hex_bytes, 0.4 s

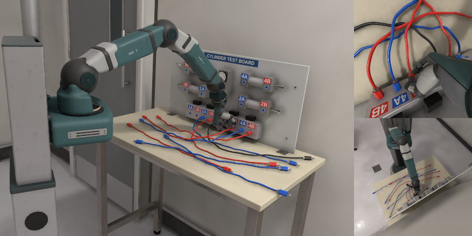R 281 499 1428, 81 59 3, -55 74 39, 3, tips 21 34 107, 18 59 107, 7 45 62. Base. Camera 1396, 2 31 95, 100 -5 0

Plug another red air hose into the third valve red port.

7D77F581C800800800FFF800800800800800800800800800800800800
